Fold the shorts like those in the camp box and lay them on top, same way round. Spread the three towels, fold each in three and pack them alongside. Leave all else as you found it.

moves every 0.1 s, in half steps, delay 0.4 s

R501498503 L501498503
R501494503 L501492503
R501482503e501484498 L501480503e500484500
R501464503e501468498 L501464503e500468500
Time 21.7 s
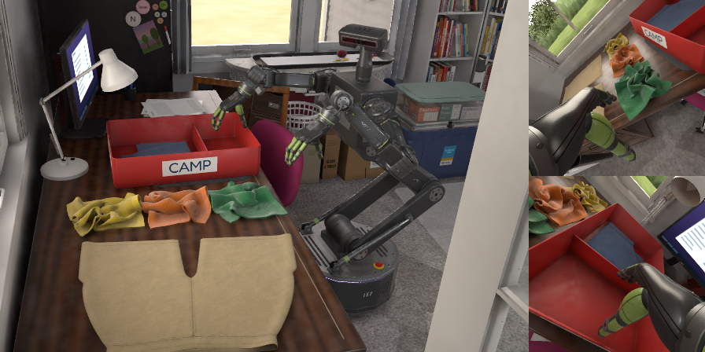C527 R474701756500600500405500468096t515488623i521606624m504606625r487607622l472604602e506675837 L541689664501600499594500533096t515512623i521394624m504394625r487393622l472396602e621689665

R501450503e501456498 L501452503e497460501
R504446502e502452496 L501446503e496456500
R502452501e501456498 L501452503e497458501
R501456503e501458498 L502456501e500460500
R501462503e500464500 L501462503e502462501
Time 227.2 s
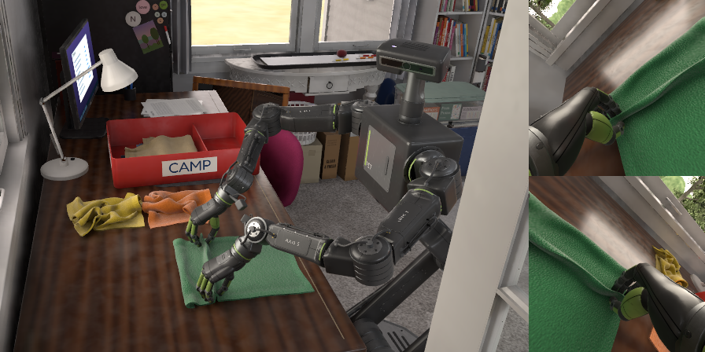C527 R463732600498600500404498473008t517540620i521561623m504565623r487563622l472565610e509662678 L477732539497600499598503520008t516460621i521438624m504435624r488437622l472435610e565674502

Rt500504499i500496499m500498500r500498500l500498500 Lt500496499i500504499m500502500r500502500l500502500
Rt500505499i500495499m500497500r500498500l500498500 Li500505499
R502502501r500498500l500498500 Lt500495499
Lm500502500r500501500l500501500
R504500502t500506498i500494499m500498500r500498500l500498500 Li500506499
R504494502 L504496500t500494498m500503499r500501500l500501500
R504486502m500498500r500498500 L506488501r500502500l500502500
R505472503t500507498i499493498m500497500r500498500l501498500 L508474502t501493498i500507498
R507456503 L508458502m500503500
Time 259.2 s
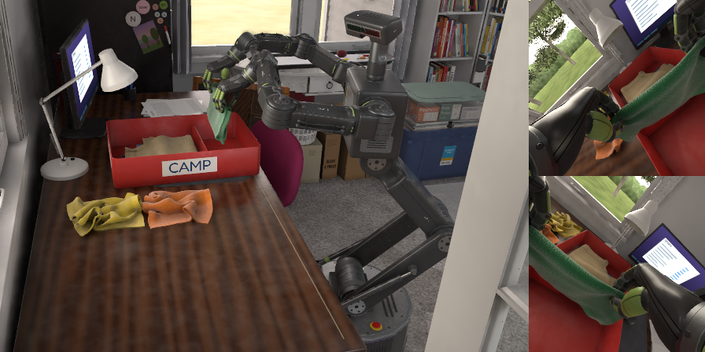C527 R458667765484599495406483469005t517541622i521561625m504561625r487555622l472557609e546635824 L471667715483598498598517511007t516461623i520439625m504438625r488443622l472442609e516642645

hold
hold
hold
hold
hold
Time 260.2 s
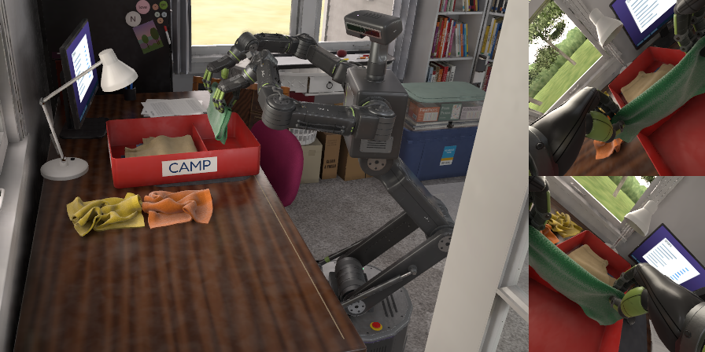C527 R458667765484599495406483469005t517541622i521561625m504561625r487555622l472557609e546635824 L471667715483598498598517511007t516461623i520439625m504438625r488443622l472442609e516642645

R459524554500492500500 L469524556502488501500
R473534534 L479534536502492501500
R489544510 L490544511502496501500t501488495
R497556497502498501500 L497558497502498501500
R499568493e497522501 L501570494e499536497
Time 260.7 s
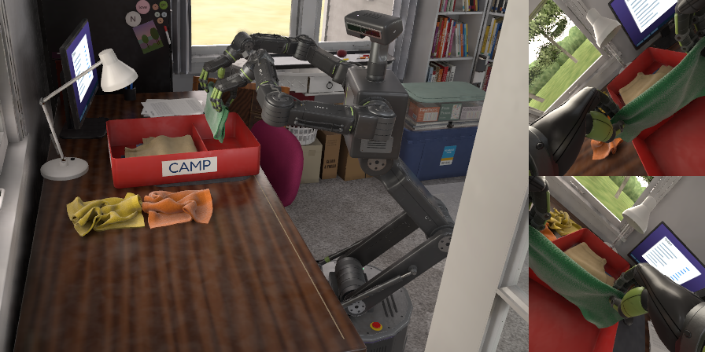C527 R453669772484599494407483466005t517541622i521561625m504561625r487555622l472557609e546637824 L467669721483599497597517515007t516461623i520439625m504438625r488443622l472442609e515642654

R499578497e496524500 L501578498e499536497
R500578500e497526501 L498576499500500500500
R503568499501500498500 L501566498501500498500
R503554497502500496500 L503554497502500496500
R509538500503500495500 L510540498503500495500
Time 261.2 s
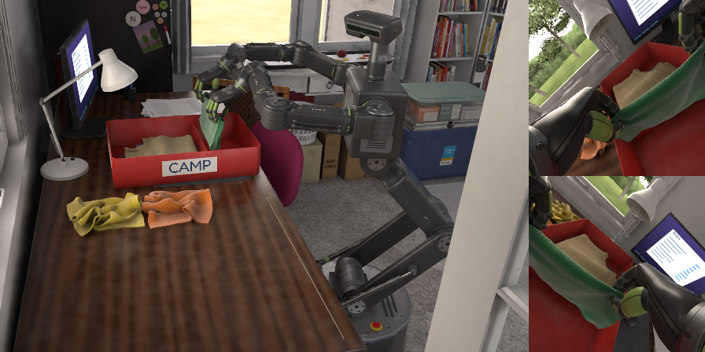C527 R448685776485599494408483463005t517541622i521561625m504561625r487555622l472557609e544645824 L463686726484599497597517520007t516461622i520439625m504438625r488443622l472442609e515652659

R515530500503500493500 L515530500502500492500
R522526504504500491500 L522526504502500490500
R526524506505500489500 L526526506501500487500
R532524508506500487500t500513495 L530526507502500486500
R534526507506500487500 L533526509502500486500
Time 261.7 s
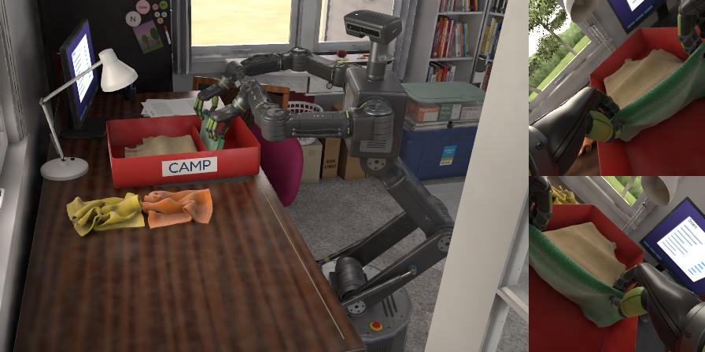C527 R449700777487599495408486463005t517541622i521561625m504560625r487555622l472557609e544649824 L464701727486599498597514520007t516461623i520439625m504439625r488443622l472442609e515659658

R534528507505500485500 L535528510504500486500
R533530509505500485500 L533530509505500485500
R532530508507500485500 L532530506503500484500
R531530505507500485500 L531530505503500484500e503516508
R529530505508500484500i499490497 L528530506503500484500e503514508
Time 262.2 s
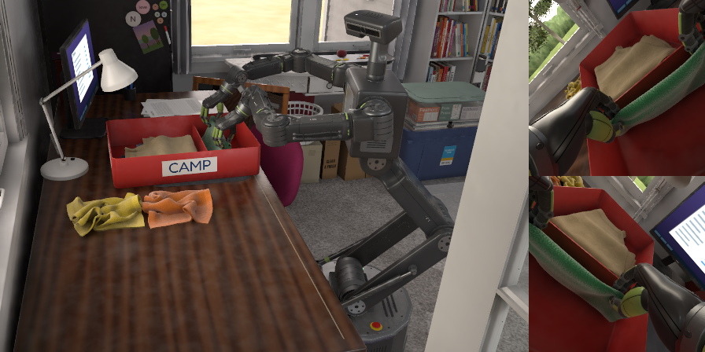C527 R457709779499600500407499463005t517540623i521560625m504560625r487555622l472557609e545651825 L472709729499600500598501520007t516461623i520440625m504439625r488443622l472442609e516665659

R529530505508500484500 L528530506503500484500i500508498e504516506
R528528506507500485500e495500497 L528528506503500484500
R526526506504500486500e495498497 L526526506503500484500
R521520503505500489500 L521522503503500488500t501486495m501505499r500501500
R514514502504500491500 L514516502503500493500
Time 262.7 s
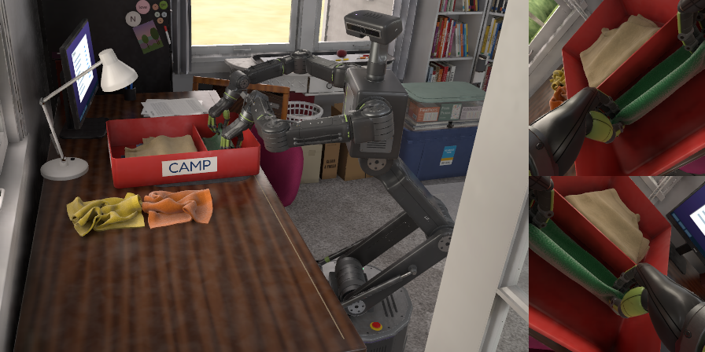C527 R465717782512599505408513463005t517540623i521560625m504560625r487555622l472557609e546652825 L480717731513599503597487520007t516462623i520440624m504439625r488443622l472442609e517669660

R509506500 L509506500503500495500l500501500
Li500508498r500501500
Lt501485494
hold
Lt501484494i500508497m500505498l500501500
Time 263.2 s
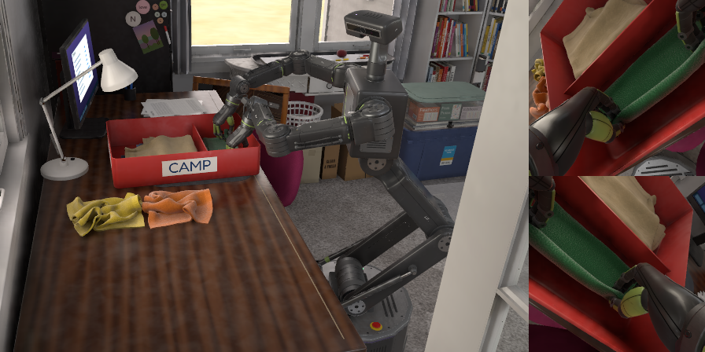C527 R471724784524597509410526464005t517539623i521560625m504560624r487555622l472557609e544652824 L486725733525597506595475519007t516462623i521441625m504440625r488444622l472442609e518673661

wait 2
R501500498t500508497i500494498m500499500r500503500l500503500 L501500498t500490496i499504498m500502499r500498500l500497500
R501502498t499497500i500501499m500503500r500507500l500508500 L503502499t499501500i500498500m500497500r500493500l500492500
R503502499t498482501i500513500m500513501r501513500l500514501 L503504499t499516501i500487501m500487501r500486500l500487501
R504500500t498489501i500506500m500505500r500508500l500508500 L503502499t499510501i500493501m500494500r500491500l500492500
Rt499482501i500513501m500511501r500513500l500511500 L505498498t499518500i500487500m500488500r500490500l500487500
R505496498t500491500i500506500l500509499 L505494498t500509500i500493500m500494500r500492500
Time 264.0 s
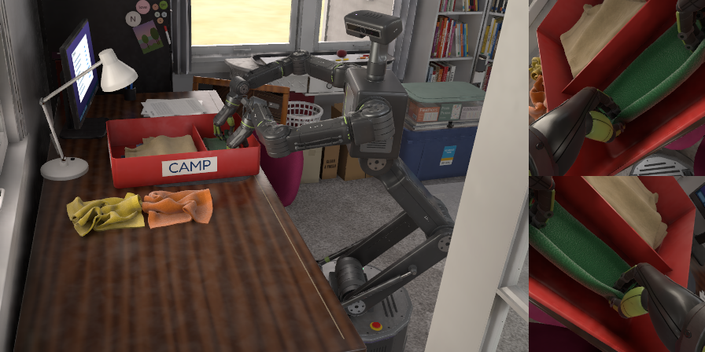C527 R471725784524597509410526464006t517539623i521560625m504560625r487557622l472558609e544652824 L486725733526597506595474519007t516463623i521441625m504440625r488444622l472442609e518673661

R505488498t500494500 L503488497t500506500
R505478498m500502500 L503480499
R503470499l500501500 L504470500
R503462499 L504462500499500502500
R504448500498500504500 L505450498498500504500
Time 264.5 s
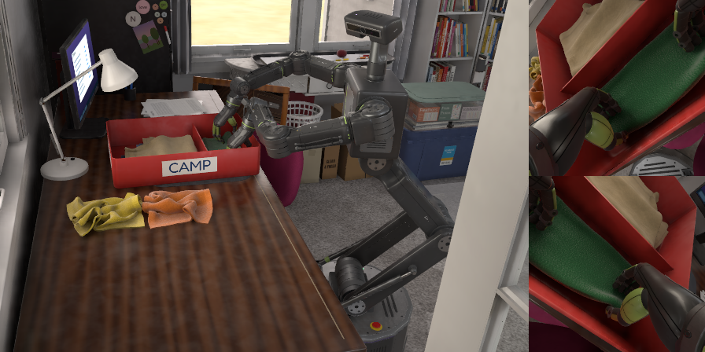C527 R472725784524597510410526464040t515519624i521574625m504574626r487574622l472576609e545652825 L487725733526596506595474519040t515481624i521426625m504426625r488427622l472424609e518673661

R503434497498500508500t500498500i500503500m500503499r500502500l500502500 L503436499498500508500t500502500i500498500m500497500r500497500l500497500
R503420499497500512500 L503420499499500513500
R501410498493500515500t500498500m500502500 L501410498497500516500e490436502
R499406497492500518500 L498406495495500520500e490414502
R494408495493500521500e514488509 L494408495494500522500e496404500
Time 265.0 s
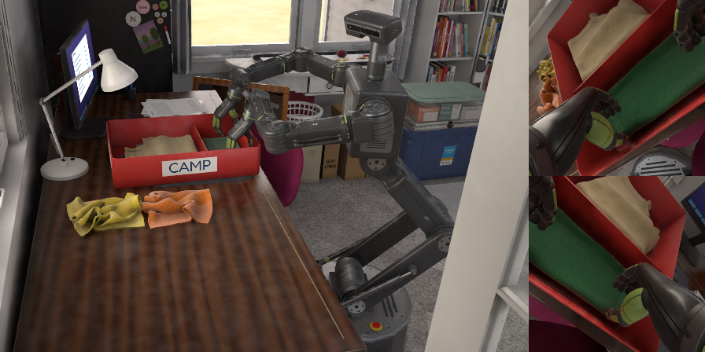C527 R472715784522597509410524464040t515519624i521574625m504574626r487575622l472577609e547650826 L487715733524597505595476520040t515481624i521425625m504426625r488425622l472423609e517670661

R490420493493500521500e516480508 L490420493495500520500e499422502
R489436495492500516500 L490438493496500518500e503448499
R494462495496500509500 L494464495e502478501
L497488497500500504500
R501498498
